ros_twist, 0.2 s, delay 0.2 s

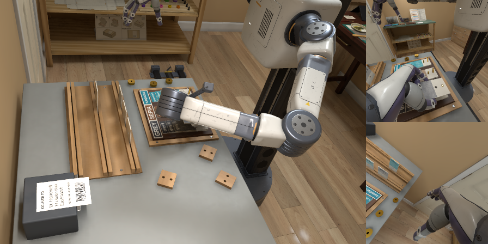R 520 -115 192, 0 0 -100, 100 0 0, 96, tips 15 -12 123, 21 106 124, 4 106 125, -13 107 122, -28 104 102. L 429 234 54, -55 -2 -84, 1 100 -3, 33, tips 15 -12 124, 15 -77 126, 6 -44 67, -10 -41 60, -21 -40 54. Camera 799 936 731, -33 -67 -67, -94 29 17

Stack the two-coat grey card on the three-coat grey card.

right_twist: {linear: {x: 0.000, y: 0.000, z: 0.000}, angular: {x: 0.00, y: 0.00, z: 0.00}}
right_gripper: {position: 0.096}
right_thumb: {thumb_x: 0.000, thumb_y: 0.000, thumb_z: 0.000}
right_index: {index_x: 0.000, index_y: 0.000, index_z: 0.000}
right_middle: {middle_x: 0.000, middle_y: 0.000, middle_z: 0.000}
right_ring: {ring_x: 0.000, ring_y: 0.000, ring_z: 0.000}
right_little: {little_x: 0.000, little_y: 0.000, little_z: 0.000}
left_twist: {linear: {x: 0.004, y: -0.003, z: -0.007}, angular: {x: 0.00, y: 0.00, z: 0.00}}
left_gripper: {position: 0.019}
left_thumb: {thumb_x: 0.000, thumb_y: 0.000, thumb_z: 0.000}
left_index: {index_x: 0.000, index_y: 0.000, index_z: 0.000}
left_middle: {middle_x: 0.000, middle_y: 0.000, middle_z: 0.000}
left_ring: {ring_x: 0.000, ring_y: 0.000, ring_z: 0.000}
left_little: {little_x: 0.000, little_y: 0.000, little_z: 0.000}
